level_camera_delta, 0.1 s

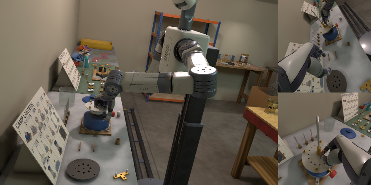R -130 544 1319, -41 85 -33, -62 0 78, 0, tips 15 37 124, 16 54 126, 7 45 63, -10 42 56, -22 42 51. L -76 475 979, 0 100 0, 39 0 -92, 28, tips 15 -17 124, 15 -76 125, 6 -43 74, -10 -40 66, -22 -39 59. Base. Camera 1538, 5 33 94, 99 -15 0

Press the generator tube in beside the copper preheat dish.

R500488500500500500500t501507498i501492496m500500500r500500500l500500500 L500500500t500500500i500500500m500500500r500500500l501500500 B500500500
